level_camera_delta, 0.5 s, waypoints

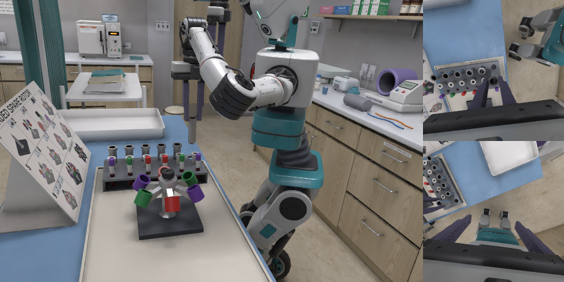R 23 135 1198, 0 100 0, 26 0 97, 128. L -42 294 937, 1 100 -2, 96 -1 27, 29. Base. Camera 486, 2 37 93, 100 -6 0

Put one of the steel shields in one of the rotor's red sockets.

R500500500 L494476461493500499471 B500500500
